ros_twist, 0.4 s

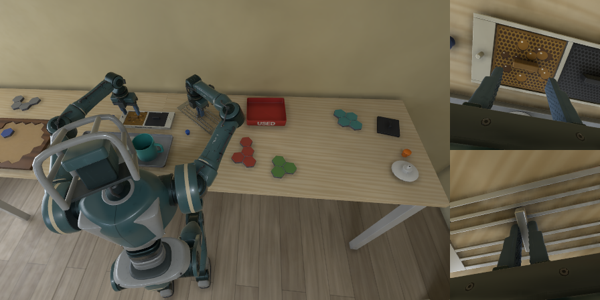R 563 -280 20, 2 -3 -100, -81 -58 0, 11. L 593 73 70, 3 0 -100, -25 -97 0, 60. Base. Camera -363 -315 954, 58 -5 -81, -15 -99 -5

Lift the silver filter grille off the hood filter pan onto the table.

right_twist: {linear: {x: 0.000, y: 0.000, z: 0.000}, angular: {x: 0.00, y: 0.00, z: 0.00}}
right_gripper: {position: 0.032}
left_twist: {linear: {x: 0.000, y: 0.000, z: 0.000}, angular: {x: 0.00, y: 0.00, z: 0.00}}
left_gripper: {position: 0.060}
cmd_vel: {linear: {x: 0.000, y: 0.000}, angular: {z: 0.000}}
